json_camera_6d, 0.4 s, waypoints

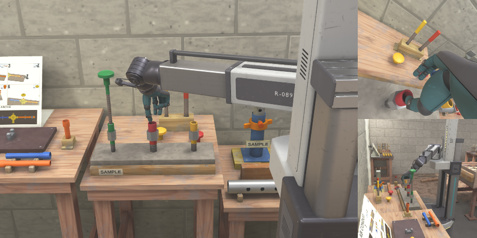R -88 -15 1480, 2 90 43, 39 -40 83, 45, tips 15 18 122, 23 77 123, 7 78 123, -9 32 77, -19 32 70. Base. Camera 1566, -2 -90 -43
{"arm": {"position": [-0.088, -0.015, 1.480], "rotation": [-0.921, -0.148, 0.361, 0.390, -0.402, 0.829], "gripper": 0.045, "thumb": [0.015, 0.018, 0.122], "index": [0.023, 0.077, 0.123], "middle": [0.007, 0.078, 0.123], "ring": [-0.009, 0.032, 0.077], "little": [-0.019, 0.032, 0.070]}, "base": [0.000, 0.000, 0.000]}

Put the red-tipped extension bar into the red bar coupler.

{"arm": {"position": [-0.062, -0.069, 1.525], "rotation": [-0.992, -0.084, 0.099, 0.127, -0.468, 0.875], "gripper": 0.038, "thumb": [0.016, 0.022, 0.122], "index": [0.023, 0.075, 0.123], "middle": [0.007, 0.076, 0.123], "ring": [-0.009, 0.032, 0.078], "little": [-0.018, 0.032, 0.070]}, "base": [0.000, 0.000, 0.000]}
